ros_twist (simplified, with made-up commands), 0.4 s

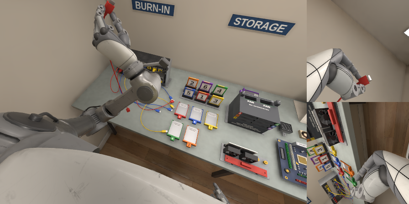R 230 -224 89, 62 71 32, 49 -4 -87, 9, tips 16 33 135, 16 68 135, 7 47 80, -11 44 71. L 437 289 612, 73 56 39, 65 -42 -63, 6, tips 16 -34 134, 17 -65 135, 7 -49 67, -11 -47 60. Base. Head 22 55. Camera 118 27 756, 53 22 -82, 38 -93 0

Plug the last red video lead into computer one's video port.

right_twist: {linear: {x: 0.000, y: 0.000, z: 0.000}, angular: {x: 0.00, y: 0.00, z: 0.00}}
right_gripper: {position: 0.009}
right_thumb: {thumb_x: 0.000, thumb_y: 0.000, thumb_z: 0.000}
right_index: {index_x: 0.000, index_y: 0.000, index_z: 0.000}
right_middle: {middle_x: 0.000, middle_y: 0.000, middle_z: 0.000}
right_ring: {ring_x: 0.000, ring_y: 0.000, ring_z: 0.000}
left_twist: {linear: {x: 0.000, y: 0.000, z: 0.000}, angular: {x: 0.00, y: 0.00, z: 0.00}}
left_gripper: {position: 0.000}
left_thumb: {thumb_x: 0.000, thumb_y: 0.000, thumb_z: 0.000}
left_index: {index_x: 0.000, index_y: 0.000, index_z: 0.000}
left_middle: {middle_x: 0.000, middle_y: 0.000, middle_z: 0.000}
left_ring: {ring_x: 0.000, ring_y: 0.000, ring_z: 0.000}
cmd_vel: {linear: {x: 0.000, y: 0.000}, angular: {z: 0.000}}
head: {pan: 0.00, tilt: 0.00}
